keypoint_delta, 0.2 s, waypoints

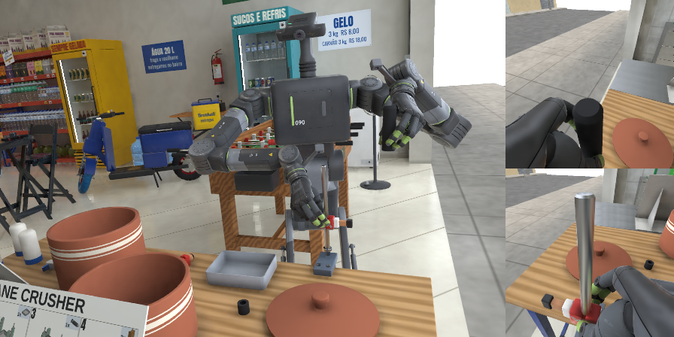R 165 427 996, 53 82 -22, -38 0 -92, 19, tips 15 30 124, 23 65 125, 6 65 126, -10 40 59, -21 39 53. L 321 201 922, -55 81 -19, -33 0 94, 23, tips 15 -26 124, 25 -62 126, 6 -66 125, -10 -43 56, -22 -42 51. Base. Camera 556, -2 25 97, 100 10 0

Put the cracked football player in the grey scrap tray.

R500450500495500487506500514t502521492i499488496m500487495r500501499l500501498 L500500500505499486495499515t503483496i497512496m500507498r500500500l501501501 B500500500
